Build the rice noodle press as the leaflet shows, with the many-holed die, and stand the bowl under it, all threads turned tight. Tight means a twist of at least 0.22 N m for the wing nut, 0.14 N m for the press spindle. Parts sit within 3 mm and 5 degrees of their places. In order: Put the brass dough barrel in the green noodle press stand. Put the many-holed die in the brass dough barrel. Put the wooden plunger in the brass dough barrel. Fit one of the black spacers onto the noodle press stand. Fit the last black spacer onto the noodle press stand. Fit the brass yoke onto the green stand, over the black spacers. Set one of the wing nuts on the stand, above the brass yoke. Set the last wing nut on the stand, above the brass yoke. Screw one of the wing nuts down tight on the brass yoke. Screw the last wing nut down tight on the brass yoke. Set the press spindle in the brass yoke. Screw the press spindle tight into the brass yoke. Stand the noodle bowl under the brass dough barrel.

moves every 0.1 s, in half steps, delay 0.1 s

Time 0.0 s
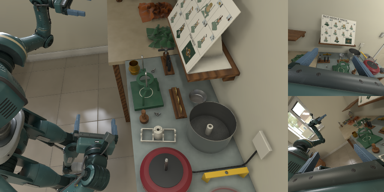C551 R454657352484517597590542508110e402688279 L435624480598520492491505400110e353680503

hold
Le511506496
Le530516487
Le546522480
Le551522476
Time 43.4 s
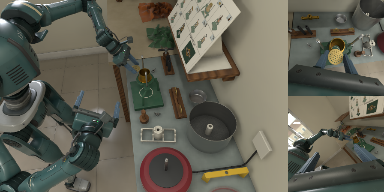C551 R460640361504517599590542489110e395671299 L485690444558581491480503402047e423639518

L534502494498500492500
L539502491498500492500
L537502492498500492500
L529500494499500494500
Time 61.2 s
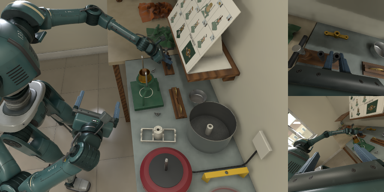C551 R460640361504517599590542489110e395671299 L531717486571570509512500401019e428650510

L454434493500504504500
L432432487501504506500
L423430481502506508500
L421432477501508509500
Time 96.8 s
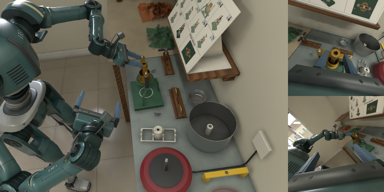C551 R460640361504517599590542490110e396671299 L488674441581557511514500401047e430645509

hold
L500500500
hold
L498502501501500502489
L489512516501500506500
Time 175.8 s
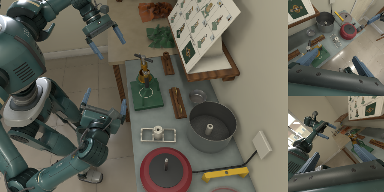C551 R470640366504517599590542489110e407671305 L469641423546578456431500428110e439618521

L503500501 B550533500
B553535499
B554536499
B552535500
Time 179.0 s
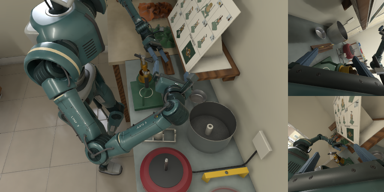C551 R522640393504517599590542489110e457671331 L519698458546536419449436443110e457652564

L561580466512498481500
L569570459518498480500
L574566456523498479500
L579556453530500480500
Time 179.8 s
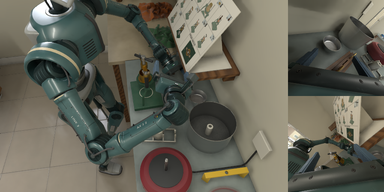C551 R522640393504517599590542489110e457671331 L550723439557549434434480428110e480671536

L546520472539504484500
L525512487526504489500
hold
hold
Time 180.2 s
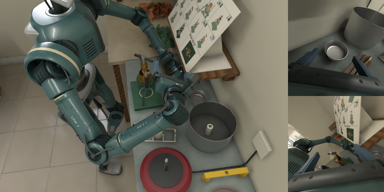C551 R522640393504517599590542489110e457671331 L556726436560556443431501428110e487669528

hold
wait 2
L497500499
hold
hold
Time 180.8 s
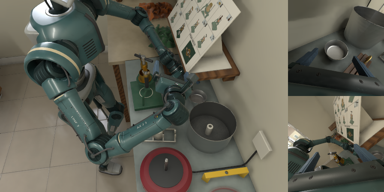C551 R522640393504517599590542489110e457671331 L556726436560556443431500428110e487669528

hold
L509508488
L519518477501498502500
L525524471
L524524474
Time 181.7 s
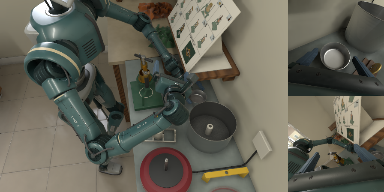C551 R522640393504517599590542489110e457671331 L563733428560556443432500427110e491672515

L508506493
hold
hold
L498500501500500500460
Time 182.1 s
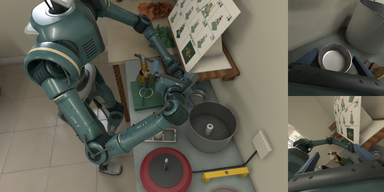C551 R522640393504517599590542489110e457671331 L564734426560556443432500427110e491672514

L500500500500500500460
L500500500500500500460
L500500500500500500460
L500500500500500500490
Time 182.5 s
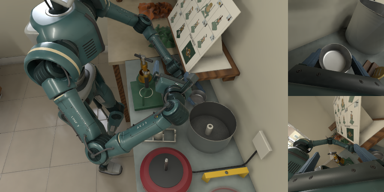C551 R522640393504517599590542489110e457671331 L564734426560556444432500427089e491672514

L500500500500500500490
L500500500500500500490
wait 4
L498476504500500496500
L492454510502498492500
L468450533502496485500
L445456556504494479500
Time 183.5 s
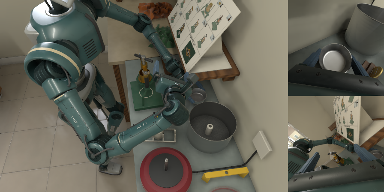C551 R522640393504517599590542489110e457671331 L563728428563554445432503426089e489672520

L431456571504492479500
L426448572502494485500
L425444566501496495500
L427438562499498503500
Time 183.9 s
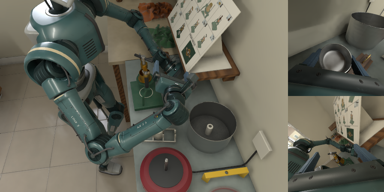C551 R522640393504517599590542489110e457671331 L548718442572547449437513424089e476673539

L431428555498500508500
L433422547498500513500
L436416538499500517500
L439412530497502523500
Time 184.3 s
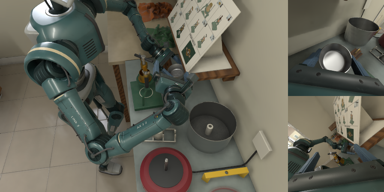C551 R522640393504517599590542489110e457671331 L534703453569551449437508423089e471660553

L444406519496502525500
L448400510498502527500
L452398494496504528500
L455396480494504529500
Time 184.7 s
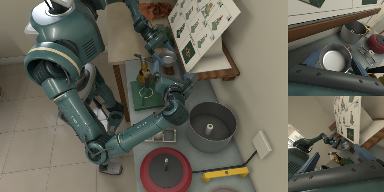C551 R522640393504517599590542489110e457671331 L523683457558562447436496424089e471645559

L461400462496504528500
L466406443495506524500
L475422422497506514500
L481442406
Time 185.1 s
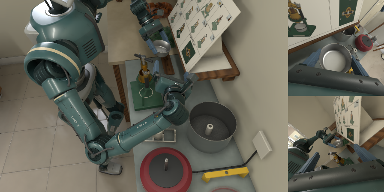C551 R522640393504517599590542489110e457671331 L515663449545569444435482426089e484639551

L488466393499502494500
L493488387499502482500
L496508388500502472500
L498518394500500469500
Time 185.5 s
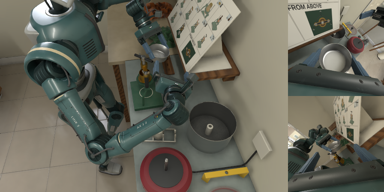C551 R522640393504517599590542489110e457671331 L513657427548566443433486427089e501641527

L498522415501500471500
L500518437501500478500
L499512468502500487500
L500504488500500496500
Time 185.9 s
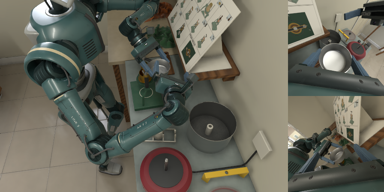C551 R522640393504517599590542489110e457671331 L512661410560557443431499427089e505644510

hold
hold
hold
hold
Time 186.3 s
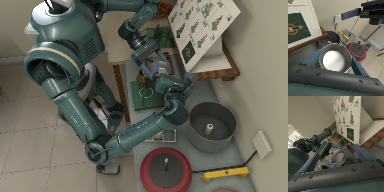C551 R522640393504517599590542489110e457671331 L512661410560556443431500427089e505645511

B496499502
B487495509
B474489519
B461484529
B450480536
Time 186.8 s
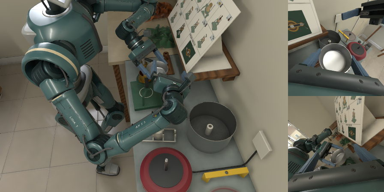C551 R516640395500517599590543493110e452671331 L506662411562556445434499425089e492645512

L496498500 B444477540
B443476541
B446477540
B452479536
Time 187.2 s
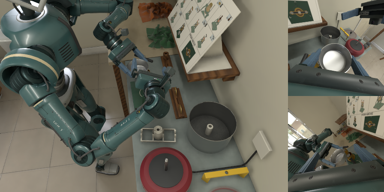C551 R496640400489517598591542503110e441671328 L484661415568556453443500418089e459645514

B461483529
B473489519
B487495509
hold
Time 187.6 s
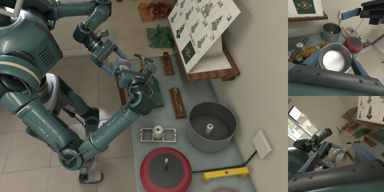C551 R483639401482517597590542510110e434671326 L470661415572556458450500414089e441645512

hold
hold
hold
hold
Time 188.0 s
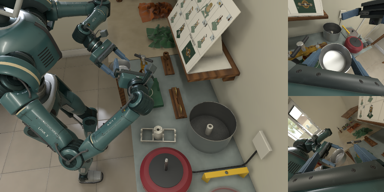C551 R484640402482517597590542510110e435671327 L471662416571556458450500414089e442645512

hold
L500524507500496500500
L496550516501490502500
L494574525499484503500
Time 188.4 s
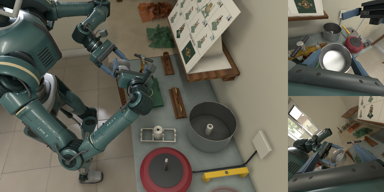C551 R484640401482517597590542510110e435671327 L471665417572556460451500413089e440648513

L494586529499482503500
L493594532499480503500
L492596533499476503500
L491598531499474503500
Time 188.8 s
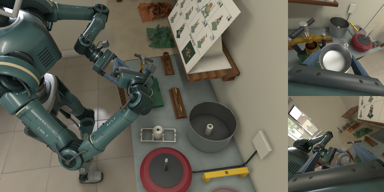C551 R484640402482517597590542510110e435671327 L469683423576558469464498407089e435659515

L492598533498472501500
L495596535498466501500
L500594539500460500500
L511588542502458499500
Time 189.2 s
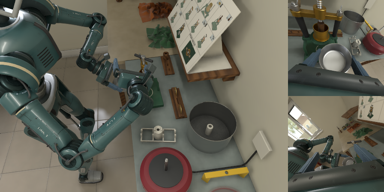C551 R484640402482517597590542510110e435671327 L468703430580558487486497401089e428671512

L524580544503460498500
L531560537505468497500
L531538525505478497500
L522516513502490496500
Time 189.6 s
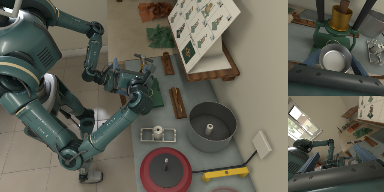C551 R484640402482517597590542510110e435671327 L473718438582557509512499401089e425677507

hold
L500500500500500500500
hold
L504502500
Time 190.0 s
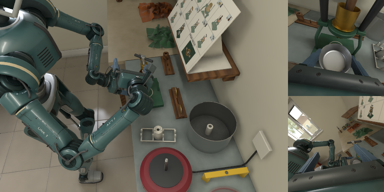C551 R484640402482517597590542510110e435671327 L475719439582556512515500401089e425677507

L523510503
L545518506
L560520506
L565520508500500500500
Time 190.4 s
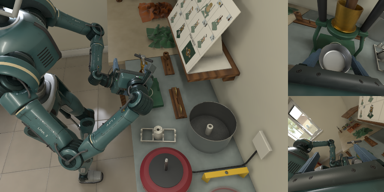C551 R484640402482517597590542510110e435671327 L482722440582556512515500401089e426676506

L563518509
L559516509
L541514506
L521514504
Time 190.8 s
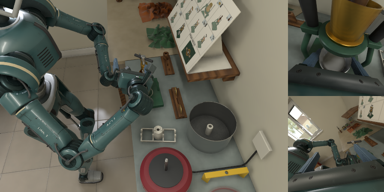C551 R484640402482517597590542510110e435671327 L495726441582556513515500401089e429675504

L505510501
hold
hold
hold
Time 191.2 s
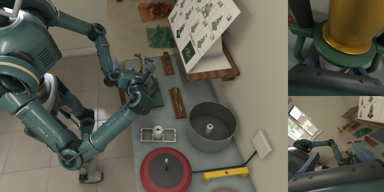C551 R484640401482517597590542510110e435671327 L496728441582556512515500401089e428675504

hold
hold
hold
L503500501
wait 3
L500500500500500500514
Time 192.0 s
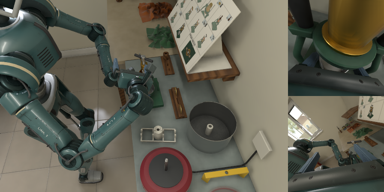C551 R484640401482517597590542510110e435671327 L496728441582556512515500401089e429675504

hold
hold
hold
hold
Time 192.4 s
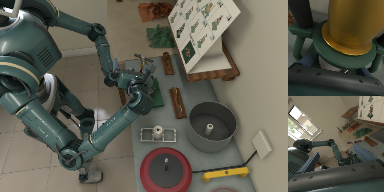C551 R484640401482517597590542510110e435671327 L496728441582556512515500401103e429675504

hold
L487498498
L466496494
L447492492
L436486490
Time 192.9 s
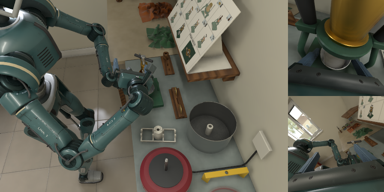C551 R484640401481517597590542510110e435671327 L490727441582556512515500401103e427676505

L427478487
L423468488
L428466489
L444472492
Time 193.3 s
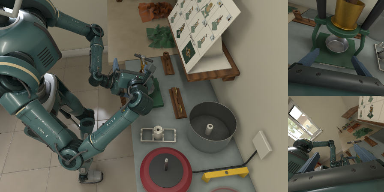C551 R484640401481517597590542510110e435671327 L475721438582556512515500401103e424679506

L466482494
L485492498
hold
hold
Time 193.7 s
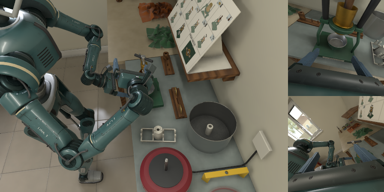C551 R484640401481517597590542510110e435671327 L470718438582556512515500401103e423679506

hold
hold
hold
hold
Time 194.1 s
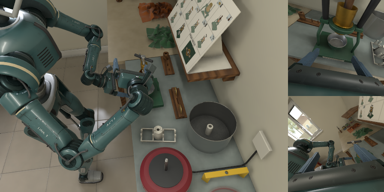C551 R484640401481517597590542510110e435671327 L470718438582556512515500401103e423679506

hold
hold
hold
hold
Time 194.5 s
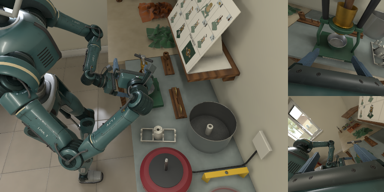C551 R484640401482517597590542510110e435671327 L470718438582556512515500401103e423679506

done
